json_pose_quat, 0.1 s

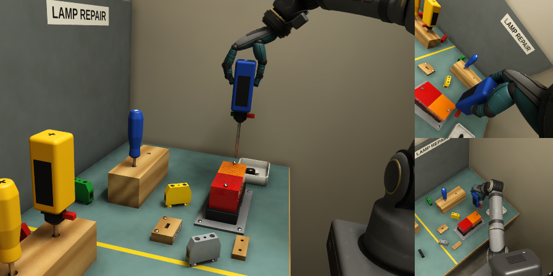R 414 -87 275, -2 1 -100, 100 1 -2, 37, tips 13 13 105, 20 63 106, 5 64 106. Base. Camera 326 652 385, 19 -93 -32, -97 -23 9
{"arm": {"position": [0.414, -0.087, 0.275], "rotation": [0.011, -0.703, -0.712, 0.002], "gripper": 0.037, "thumb": [0.013, 0.013, 0.105], "index": [0.020, 0.063, 0.106], "middle": [0.005, 0.064, 0.106]}, "base": [0.000, 0.000, 0.000]}

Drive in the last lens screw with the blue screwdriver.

{"arm": {"position": [0.414, -0.087, 0.276], "gripper": 0.022, "thumb": [0.013, 0.027, 0.102], "index": [0.019, 0.056, 0.105], "middle": [0.005, 0.057, 0.104]}}
